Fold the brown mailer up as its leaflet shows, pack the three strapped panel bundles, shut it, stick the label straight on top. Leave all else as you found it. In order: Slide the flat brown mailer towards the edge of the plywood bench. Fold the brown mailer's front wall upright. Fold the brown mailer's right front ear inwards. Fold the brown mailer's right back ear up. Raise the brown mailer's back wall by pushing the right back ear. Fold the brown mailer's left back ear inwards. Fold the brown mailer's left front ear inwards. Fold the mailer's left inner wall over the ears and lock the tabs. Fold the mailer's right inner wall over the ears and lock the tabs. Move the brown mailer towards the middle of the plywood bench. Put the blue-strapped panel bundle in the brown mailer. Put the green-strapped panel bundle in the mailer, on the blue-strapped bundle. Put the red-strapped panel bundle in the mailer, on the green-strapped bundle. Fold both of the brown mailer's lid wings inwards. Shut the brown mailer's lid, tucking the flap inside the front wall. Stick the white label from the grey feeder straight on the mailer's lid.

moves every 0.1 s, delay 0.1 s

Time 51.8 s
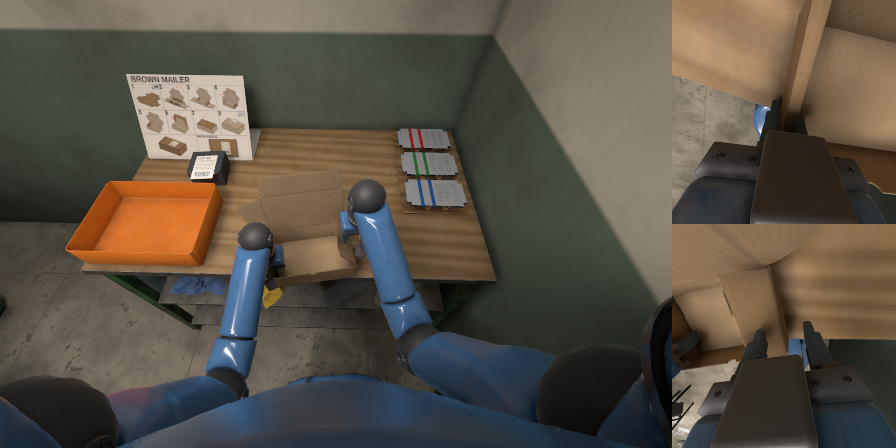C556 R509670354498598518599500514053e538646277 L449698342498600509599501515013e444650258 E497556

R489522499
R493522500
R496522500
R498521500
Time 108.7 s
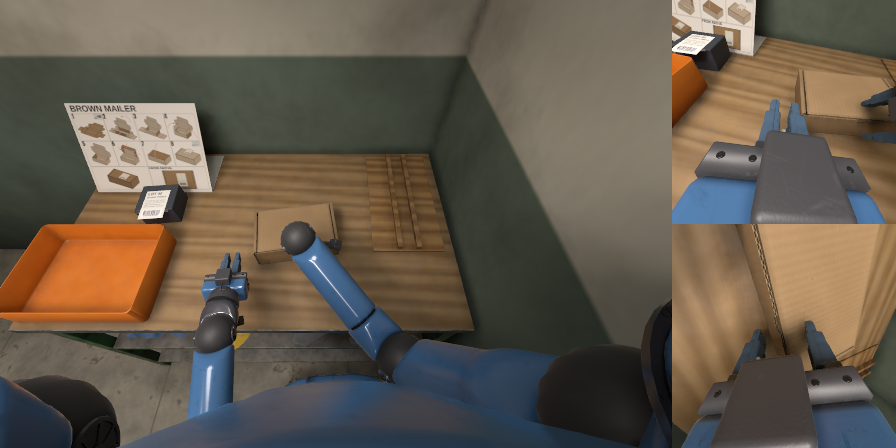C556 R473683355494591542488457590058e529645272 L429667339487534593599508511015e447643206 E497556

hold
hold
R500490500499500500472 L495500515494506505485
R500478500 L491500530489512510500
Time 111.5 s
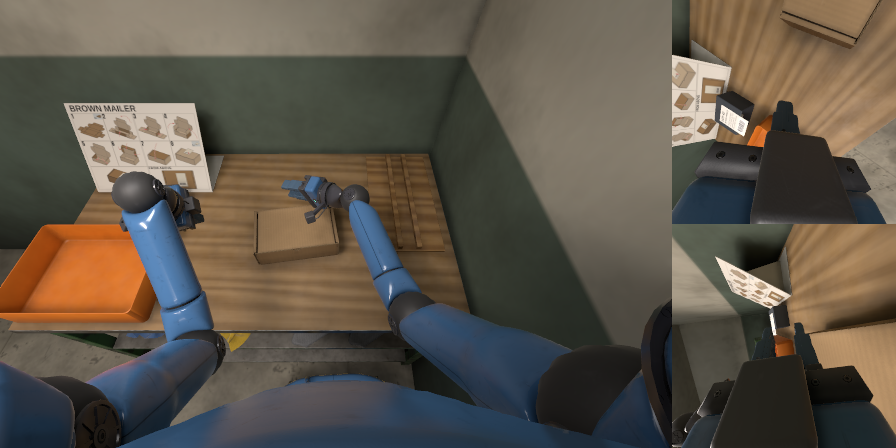C556 R461660393417532545537593502030e536639291 L408649357498592539527538412000e431645275 E497556

hold
hold
B500502500
B500508500
B499516501
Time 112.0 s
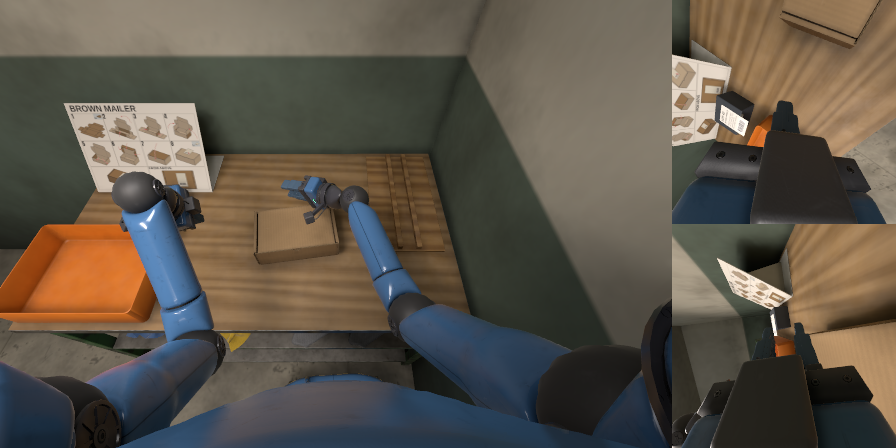C556 R460660393417532545537593502030e534639290 L408649357498592539527538412000e429645275 E497556

B499525501
B498533501
B498540501
B498545501
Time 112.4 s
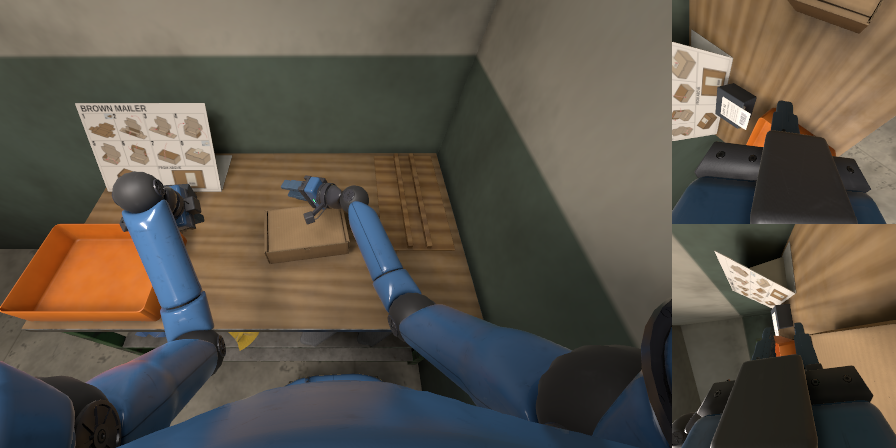C556 R460660393417532545537593502030e532639290 L408649357498592539527538412000e428645275 E497556

B498549501
B497553501
B497555502
B497556502
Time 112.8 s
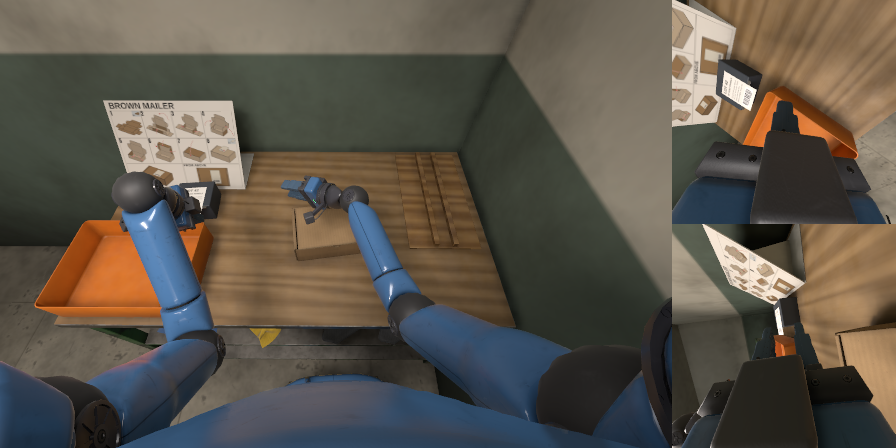C556 R460660393417532545537593502030e532639290 L408649357498592539527538412000e427645275 E497556

B498556502
B498555501
B498551501
L501499500 B497547501
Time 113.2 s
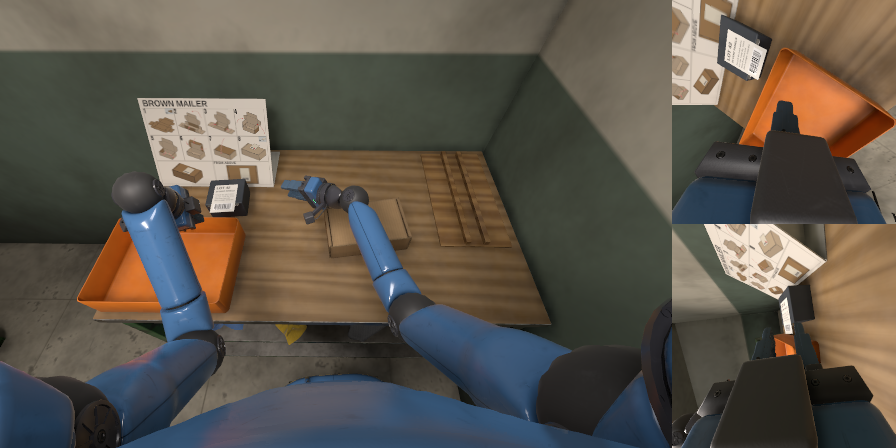C556 R461660393417532545537593502030e533639290 L409649357498592539528538412000e429645275 E497556

B498542502
B498535501
B499527501
B499519501
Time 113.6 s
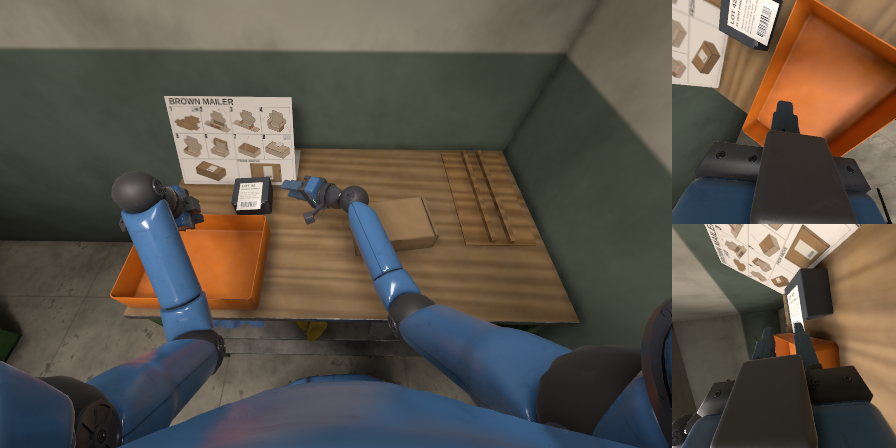C556 R461660393417532545537593502030e535640291 L409649357499592539528538412000e430645275 E497556

B500511500
hold
hold
hold
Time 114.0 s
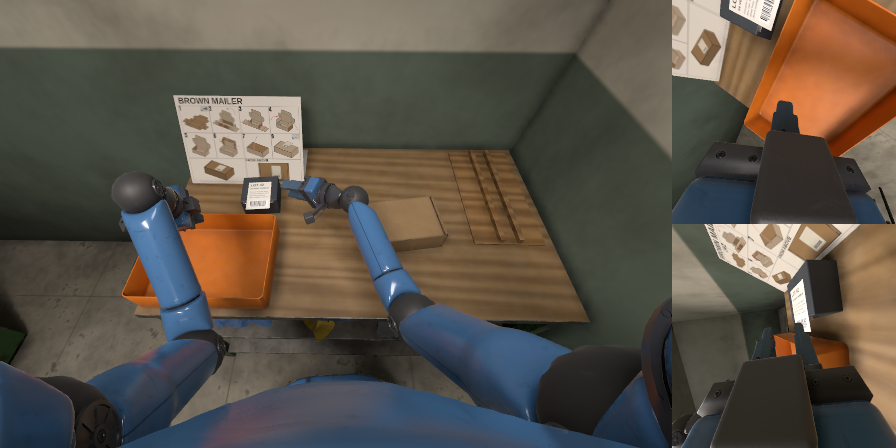C556 R461660393417532545537593502030e536640290 L409649357498592539528538412000e431645275 E497556

hold
hold
hold
hold
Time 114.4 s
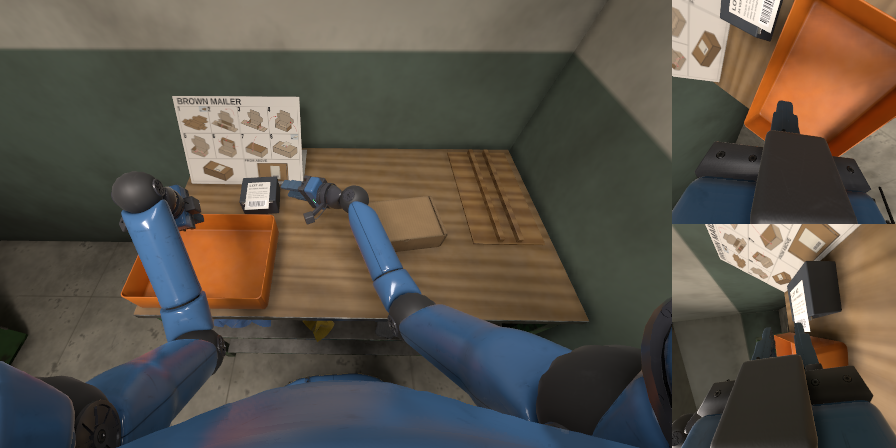C556 R461660393417532545537593502030e536640291 L408649357498592539527538412000e431645275 E497556

hold
hold
R500501500 L500501500
R500507500e500507500 L500507500e500507500
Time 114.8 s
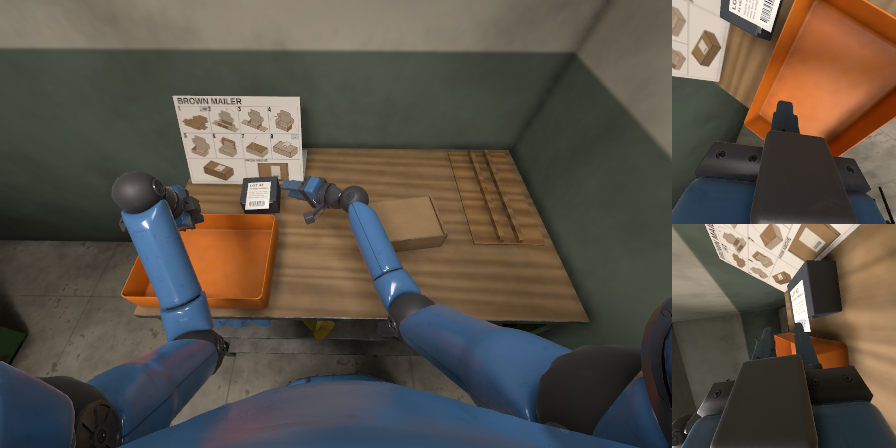C556 R460660393417532545537593502030e535639291 L408649357498592539527538412000e431645275 E497556

R500515500e500516500 L500515499e500516500
R500522500e500521500 L500522500e500521499
R500524500e500521500 L500524501e501522498
R500524500e500521500 L500524500e501521498
